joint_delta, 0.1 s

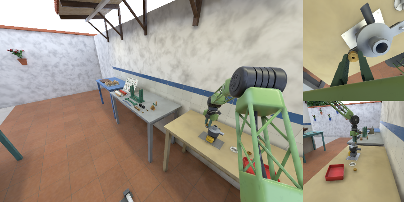R joints -16 44 86 0 50 -131, 923 243 131, 0 0 -100, -54 -84 0, 25. Torso joints 587. Base. Camera 16 247 740, 74 51 -43, 57 -82 0

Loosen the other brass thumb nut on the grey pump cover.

R501501499499501295496 B500500500
